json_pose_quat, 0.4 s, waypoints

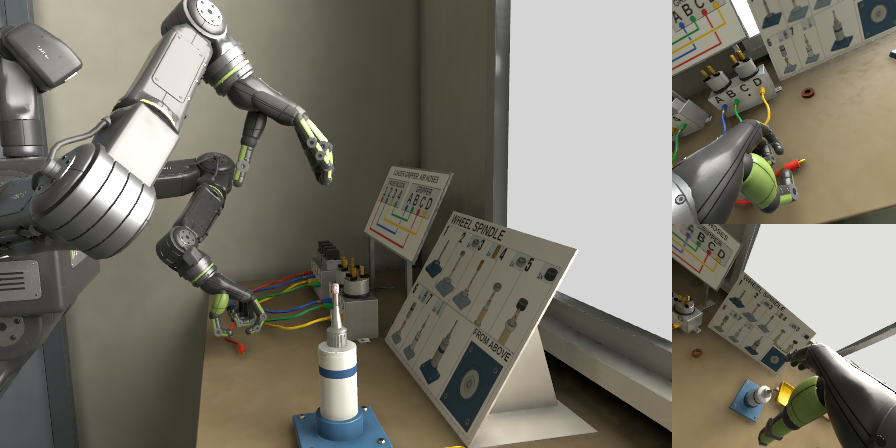R 431 -265 367, 0 0 -100, 100 0 0, 96, tips 15 -12 123, 21 106 124, 4 106 125, -13 107 122, -28 104 102. L 366 48 29, 3 -24 -97, -99 -14 0, 12, tips 18 -27 106, 17 -66 107, 6 -43 74, -10 -40 66, -21 -39 60. Base. Camera 352 -1050 418, 19 97 -15, 98 -20 -3
{"right": {"position": [0.431, -0.265, 0.367], "rotation": [0.001, -0.708, -0.706, 0.000], "gripper": 0.096, "thumb": [0.015, -0.012, 0.123], "index": [0.021, 0.106, 0.124], "middle": [0.004, 0.106, 0.125], "ring": [-0.013, 0.107, 0.122], "little": [-0.028, 0.104, 0.102]}, "left": {"position": [0.366, 0.048, 0.029], "rotation": [0.080, 0.748, -0.652, 0.090], "gripper": 0.012, "thumb": [0.018, -0.027, 0.106], "index": [0.017, -0.066, 0.107], "middle": [0.006, -0.043, 0.074], "ring": [-0.010, -0.040, 0.066], "little": [-0.021, -0.039, 0.060]}, "base": [0.000, 0.000, 0.000]}

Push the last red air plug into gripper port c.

{"right": {"position": [0.431, -0.265, 0.368], "rotation": [0.000, -0.708, -0.706, 0.000]}, "left": {"position": [0.365, 0.049, 0.027], "rotation": [0.081, 0.747, -0.653, 0.092], "thumb": [0.017, -0.027, 0.106], "index": [0.017, -0.066, 0.108], "middle": [0.006, -0.044, 0.074], "ring": [-0.010, -0.040, 0.065], "little": [-0.020, -0.039, 0.059]}}
